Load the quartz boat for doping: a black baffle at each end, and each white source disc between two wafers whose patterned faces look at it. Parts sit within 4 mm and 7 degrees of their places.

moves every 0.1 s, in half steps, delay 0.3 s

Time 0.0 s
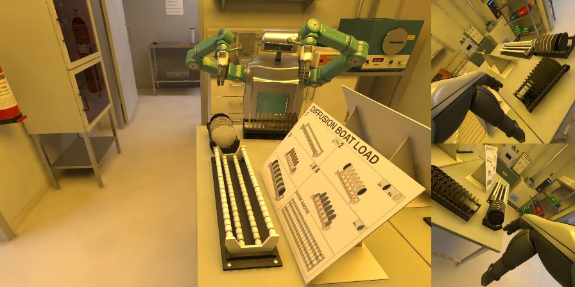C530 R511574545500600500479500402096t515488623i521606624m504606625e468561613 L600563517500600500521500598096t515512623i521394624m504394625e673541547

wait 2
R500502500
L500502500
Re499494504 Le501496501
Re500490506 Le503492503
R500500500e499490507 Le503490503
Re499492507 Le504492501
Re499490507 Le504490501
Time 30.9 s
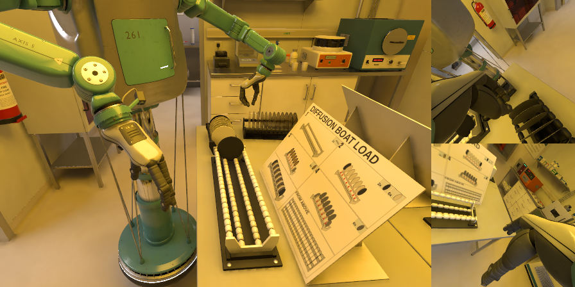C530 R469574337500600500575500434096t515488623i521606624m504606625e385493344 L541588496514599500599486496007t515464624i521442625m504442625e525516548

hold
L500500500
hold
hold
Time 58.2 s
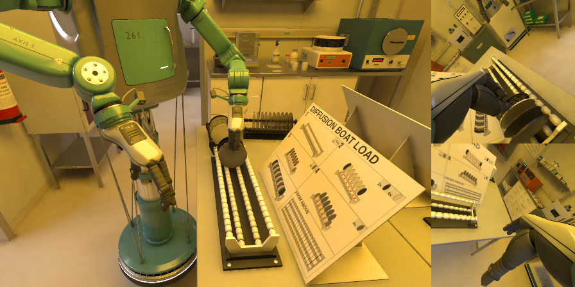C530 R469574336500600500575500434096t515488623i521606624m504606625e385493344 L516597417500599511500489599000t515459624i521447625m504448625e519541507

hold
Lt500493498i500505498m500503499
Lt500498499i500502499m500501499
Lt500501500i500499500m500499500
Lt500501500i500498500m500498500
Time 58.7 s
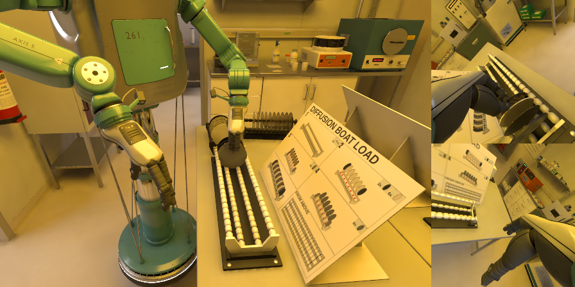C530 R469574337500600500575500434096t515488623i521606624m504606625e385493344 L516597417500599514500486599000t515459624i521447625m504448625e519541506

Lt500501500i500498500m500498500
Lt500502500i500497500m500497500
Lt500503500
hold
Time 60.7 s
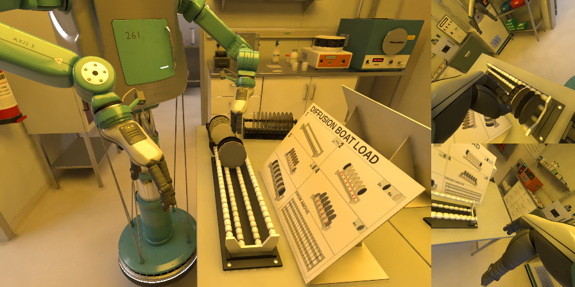C530 R469574337500600500575500434096t515488623i521606624m504606625e385493344 L521584430504599513527486595006t515464624i521443625m504442625e527532517

L523500562501536501500
L522500563501538501500
L522498563500538500500
L523498562500536500500
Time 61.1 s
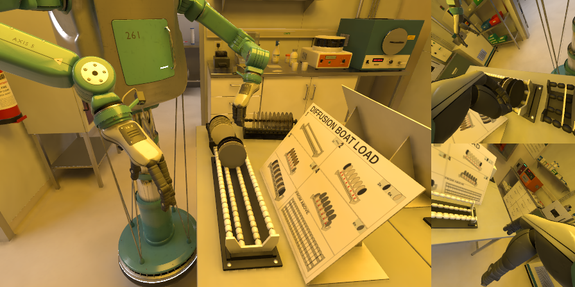C530 R469574337500600500575500434096t515488623i521606624m504606625e385493344 L526584443507599511552486584006t515464624i521443625m504442625e530526526

L525500563503536500500
L523500565503538500500
L522500563500538500500
L523498562500538500500
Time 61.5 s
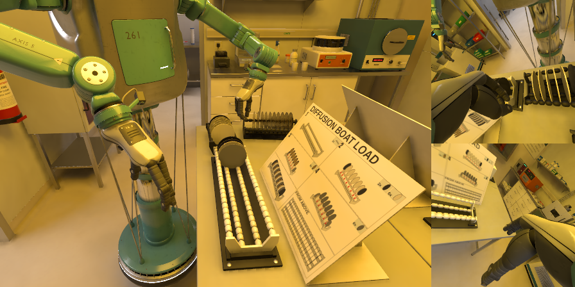C530 R469574337500600500575500434096t515488623i521606624m504606625e385493344 L531584457510599509573486566007t515465624i521443625m504442625e530521534

L525498563500536500500
L525498563500536500500
L523500565501538501500
L525500563503538500500
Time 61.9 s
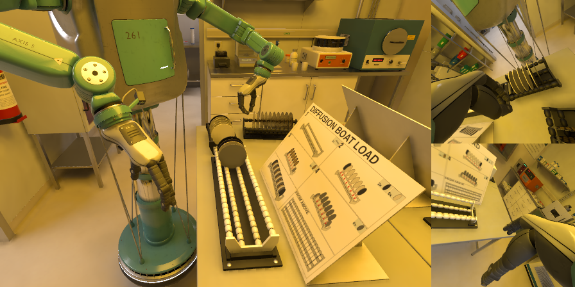C530 R469574337500600500575500434096t515488623i521606624m504606625e385493344 L536583471513599505589486543007t515465624i521443625m504442625e530516540

L525500563501536499500
L525502563500536500500
L523508562500536500500
L517526548501528499500
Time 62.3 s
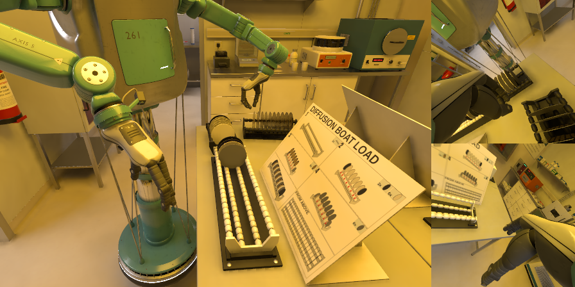C530 R469574337500600500575500434096t515488623i521606624m504606625e385493344 L541583485514599502598486517007t515465624i521443625m504442625e530512544

L512540531501518499500
L506538514
L503526503500502500500
L500514500
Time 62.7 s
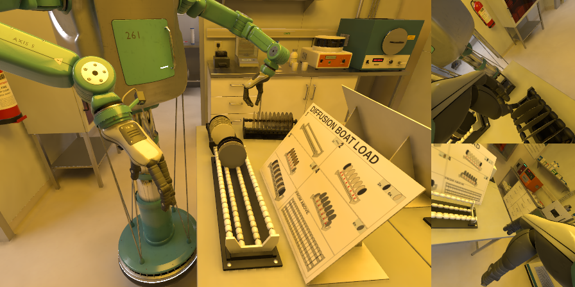C530 R469574337500600500575500434096t515488623i521606624m504606625e385493344 L545588495514599499599486496007t515465624i521443625m504442625e529511546

hold
hold
hold
L501510499
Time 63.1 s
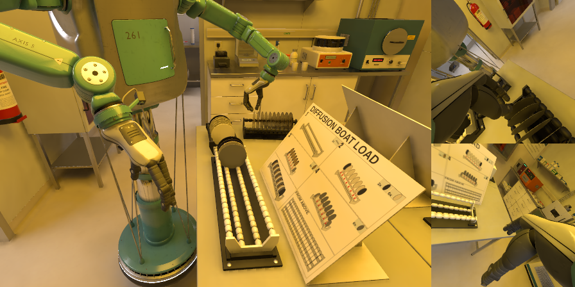C530 R469574337500600500575500434096t515488623i521606624m504606625e385493344 L545592496514599499599486495007t515465624i521443625m504442625e529513545

L501522499
L500528500
L500528500
L500522500
L500516500
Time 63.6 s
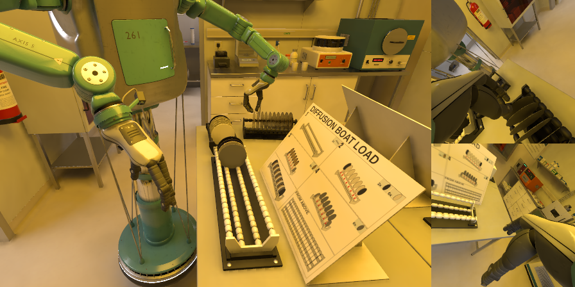C530 R469574337500600500575500434096t515488623i521606624m504606625e385493344 L545595495514599499599486495007t515465624i521443625m504442625e529515544

hold
L500502500
hold
hold
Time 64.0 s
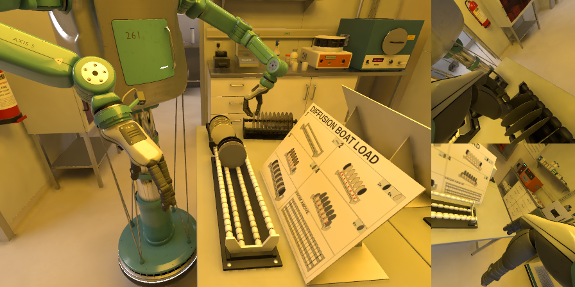C530 R469574337500600500575500434096t515488623i521606624m504606625e385493344 L545599496514599499599486495007t515465624i521443625m504442625e528517543

Lt500495500i500504500m500505500
hold
Lt500495500i500504500m500505500
Lt500499500i500504500m500504500
L501498501501500507500t500496499i500501500m500500499
L504496501502500518500t501492497i499503498m500501498
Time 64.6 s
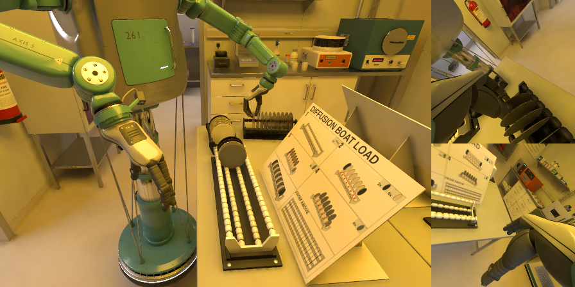C530 R469574337500600500575500434096t515488623i521606624m504606625e385493344 L545599496514599499599486495000t515461625i521446625m504446625e528517543

L507492499502500527500t501488495i499504497m500502498
L507488499502500530500t501490496
L504478499502500524500i500505498m500504499
L501464499e510486496
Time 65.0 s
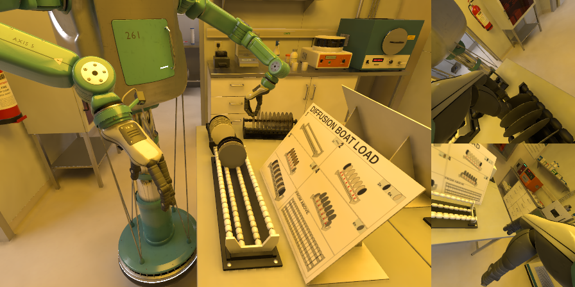C530 R469574337500600500575500434096t515488623i521606624m504606625e385493344 L546599496505600500600495495000t515460624i521448625m504447624e529519539

L500446497e510470515
L497426494500496500500
L491424480500488500500
L485438458500474500500
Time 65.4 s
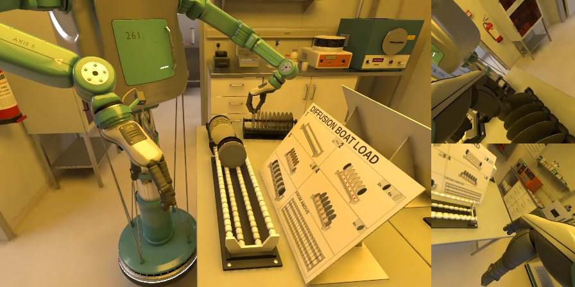C530 R469574336500600500575500434096t515488623i521606624m504606625e385493344 L546592495491600500600509495000t515459624i521447624m504448625e531517537

L481460442501466501500
L478476439500464503500
L477486438499464501500
L477488438500462500500
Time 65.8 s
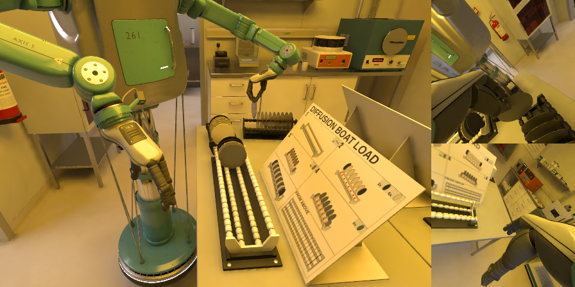C530 R469574337500600500575500434096t515488623i521606624m504606625e385493344 L544578489492600499599508509000t515459624i521447624m504448625e532513540

L477488438500462500500
L478488439497464500500
L478490439497464500500
L477490438499464501500
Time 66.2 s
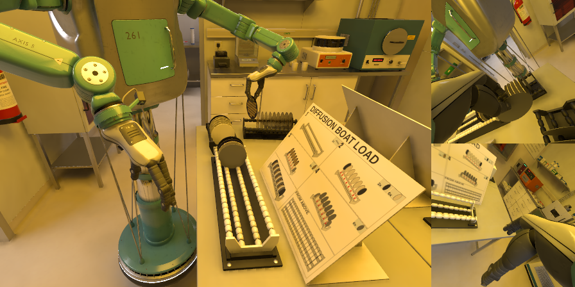C530 R469574337500600500575500434096t515488623i521606624m504606625e385493344 L539575475492600498593508536000t515459624i521447624m504448625e532514540

L477490438500464500500
L478488439500462500500e503500494
L478488439497462500500
L478488439497464500500
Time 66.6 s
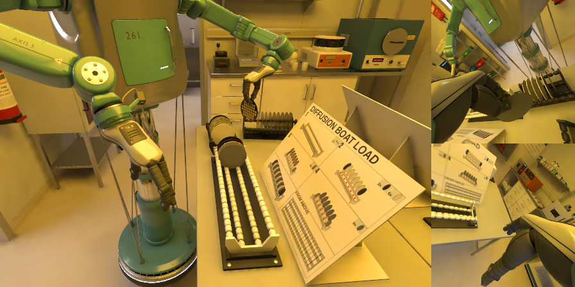C530 R469574337500600500575500434096t515488623i521606624m504606625e385493344 L534572462493600495580509559000t515459624i521447624m504448625e531515539

L477490438500464500500
L477490438500464500500
L477488438499464499500
L478488439499462499500t500492498
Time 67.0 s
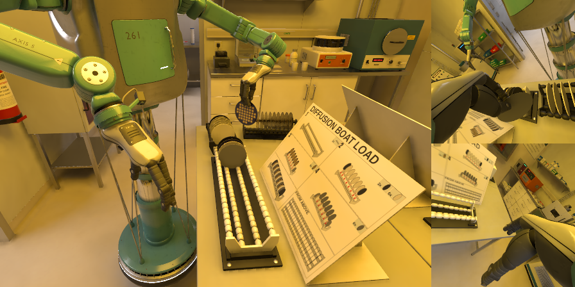C530 R469574337500600500575500434096t515488623i521606624m504606625e385493344 L529570448495600493561509579000t515459624i521447624m504448625e532517536

L478490439500462500500
L477488438499462501500
L477490438499464501500
L477492438500464500500
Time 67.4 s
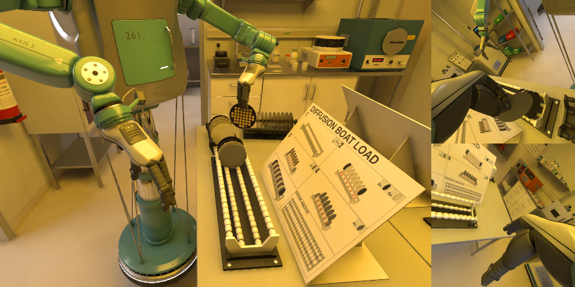C530 R469574337500600500575500434096t515488623i521606624m504606625e385493344 L525567434497600492536508593000t515459624i521447624m504448625e532520529

L477502438500462500500
L478520439499462499500
L483550452499472499500
L491580475500484500500
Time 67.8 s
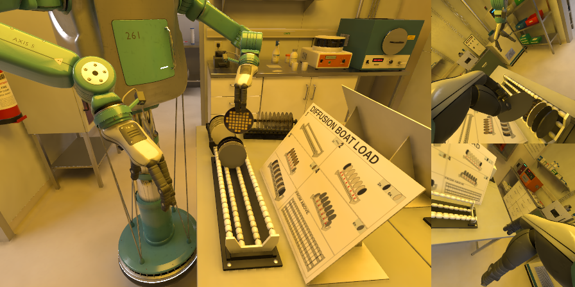C530 R469574337500600500575500434096t515488623i521606624m504606625e385493344 L520566421499600492510508599000t515459624i521447624m504448625e531527518

L497592494500494500500
L500584503
L500562503
L500540500
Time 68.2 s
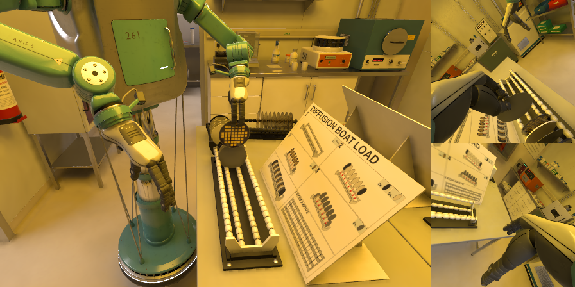C530 R469574336500600500575500434096t515488623i521606624m504606625e385493344 L517578412500600492492508599000t515459624i521447625m504448625e524536512

L500520500
L500508500
hold
hold
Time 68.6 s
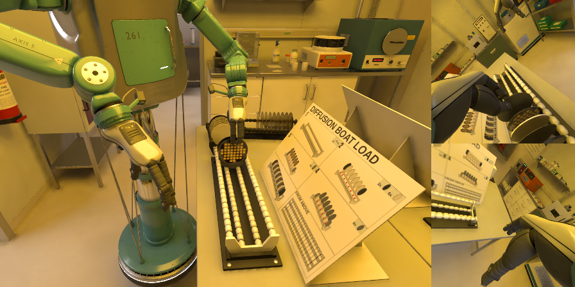C530 R469574337500600500575500434096t515488623i521606624m504606625e385493344 L517590412501600492492508599000t515459624i521447625m504448625e522539512

hold
L501510501503504500500
L504518501506510500500
L504520501
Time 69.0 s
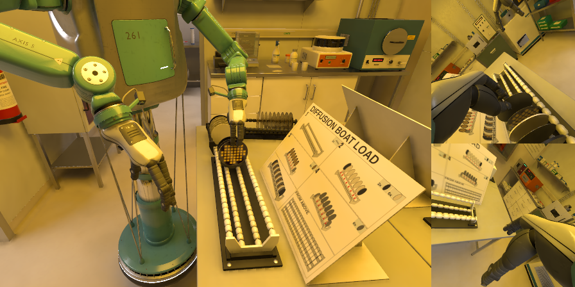C530 R469574337500600500575500434096t515488623i521606624m504606625e385493344 L517590412501600492492509599000t515459624i521447625m504448625e521539512

L501520499503502500500
L499520499510500501500
L500516497520500500500
L501512496525500500500
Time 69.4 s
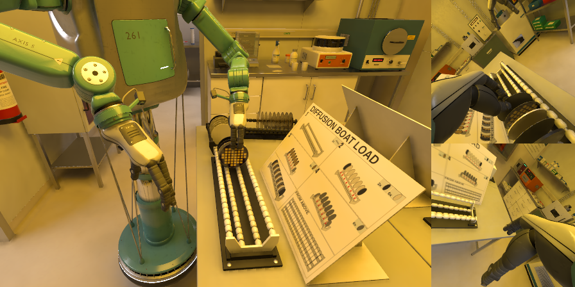C530 R469574337500600500575500434096t515488623i521606624m504606625e385493344 L517595412500600495497505600000t515459624i521447625m504448625e522539511

L501508496525500500500t500492497m501504498
L500504497517500500500
hold
hold
